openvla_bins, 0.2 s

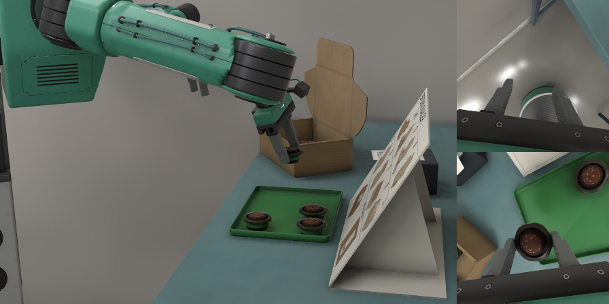R 133 -4 1668, 35 85 38, -40 50 -77, 55. L -83 -178 2168, 19 91 36, 47 24 -85, 60. Base. Camera 1475, -2 -96 -29

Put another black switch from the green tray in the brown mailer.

143 111 158 128 128 128 102 128 128 128 128 128 128 140 128 128 128
